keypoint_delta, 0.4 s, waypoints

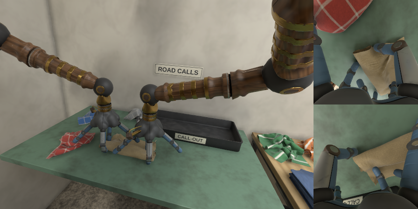R -13 467 577, 0 100 0, -9 0 100, 69, tips 0 -44 179, 145 0 159, 0 44 179, -146 0 157. L -215 467 639, 0 100 0, -9 0 100, 68, tips 0 44 179, 146 0 157, 0 -44 179, -146 0 157. Base. Camera 485, 2 36 93, 100 -6 0

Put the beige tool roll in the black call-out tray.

R500502500497499534503499465t500519500i502500499m500481500r500500500 L501502500502499468497499532t500484500i500500500m500517500r500500500 B500500500
